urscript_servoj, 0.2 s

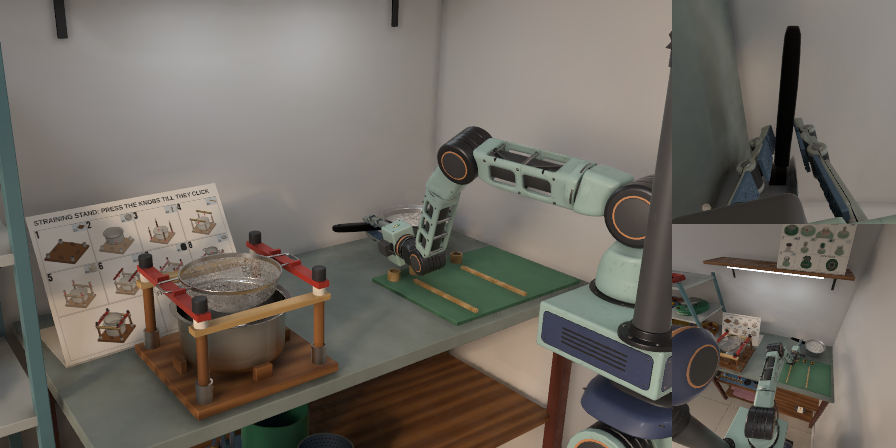R joints -11 80 -19 78 19 -61 -94, 842 -72 933, 98 -18 -2, 7 25 97, 28. Torso joints 424. Base. Camera -587 1080 1551, 77 -56 -32, -58 -81 1
servoj([-0.1918, 1.3899, -0.3376, 1.3596, 0.3290, -1.0675, -1.6395])
rq_move(203)
set_torso([0.424])
set_base([0.000, 0.000, 0.0000])

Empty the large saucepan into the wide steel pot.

servoj([-0.2286, 1.3869, -0.3953, 1.3739, 0.3454, -1.0654, -1.7534])
rq_move(255)
set_base([0.000, 0.000, -0.0001])
